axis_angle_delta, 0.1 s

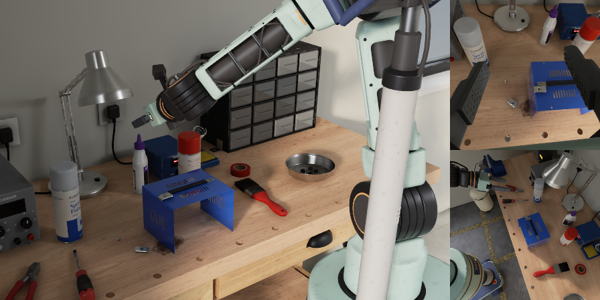R 557 140 394, 83 -28 -48, -17 -95 26, 73. Camera -419 971 884, 61 -68 -41, -74 -68 2

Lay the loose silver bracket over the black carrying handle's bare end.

position: 0.4 -0.1 -1.4; rotation: 0.16 0.20 -0.97 8.3; gripper: 3.3
